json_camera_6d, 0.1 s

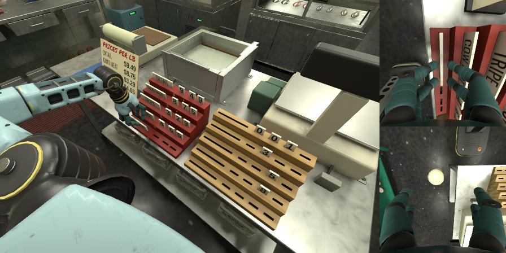R 534 237 139, 0 64 77, -78 -48 40, 112, tips 19 -66 131, 19 66 131, -19 66 131, -19 -66 131. L -221 -34 714, 13 50 86, 62 -72 32, 16, tips 19 16 131, 19 -16 131, -19 -16 131, -19 16 131. Base. Head 39 50. Camera 599, 0 -64 -77
{"right": {"position": [0.534, 0.237, 0.139], "rotation": [-0.629, 0.595, -0.500, -0.777, -0.483, 0.403], "gripper": 0.112, "thumb": [0.019, -0.066, 0.131], "index": [0.019, 0.066, 0.131], "middle": [-0.019, 0.066, 0.131], "ring": [-0.019, -0.066, 0.131]}, "left": {"position": [-0.221, -0.034, 0.714], "rotation": [-0.777, -0.485, 0.402, 0.616, -0.719, 0.322], "gripper": 0.016, "thumb": [0.019, 0.016, 0.131], "index": [0.019, -0.016, 0.131], "middle": [-0.019, -0.016, 0.131], "ring": [-0.019, 0.016, 0.131]}, "base": [0.000, 0.000, 0.000], "head": [0.680, 0.874]}

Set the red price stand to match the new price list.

{"right": {"position": [0.534, 0.237, 0.139], "rotation": [-0.629, 0.595, -0.500, -0.777, -0.483, 0.402], "gripper": 0.112, "thumb": [0.019, -0.066, 0.131], "index": [0.019, 0.066, 0.131], "middle": [-0.019, 0.066, 0.131], "ring": [-0.019, -0.066, 0.131]}, "left": {"position": [-0.171, -0.020, 0.678], "rotation": [-0.776, -0.485, 0.404, 0.617, -0.717, 0.324], "gripper": 0.010, "thumb": [0.019, 0.012, 0.131], "index": [0.019, -0.012, 0.130], "middle": [-0.019, -0.011, 0.130], "ring": [-0.019, 0.012, 0.130]}, "base": [0.000, 0.000, 0.000], "head": [0.679, 0.874]}
